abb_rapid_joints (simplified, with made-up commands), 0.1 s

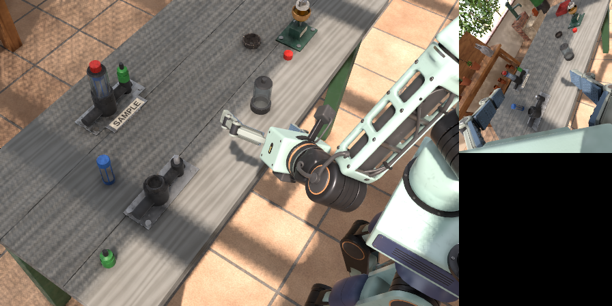R joints -51 9 10 136 -69 70 -10, 384 145 1128, 72 -48 -50, -68 -61 -41, 138. Torso joints 408. Base. Camera 124 688 1882, 29 -49 -82, -83 -55 4
MoveAbsJ [-51.5,8.8,10.5,136.1,-68.8,70.2,-9.6], v10, fine, tool0;
g_MoveTo 138.0;
Set_torso [407.8];
Set_base [0.0,0.0,0.0];

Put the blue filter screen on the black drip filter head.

MoveAbsJ [-49.3,10.2,8.9,134.1,-70.5,65.2,-3.9], v150, fine, tool0;
Set_base [0.0,0.1,0.0];
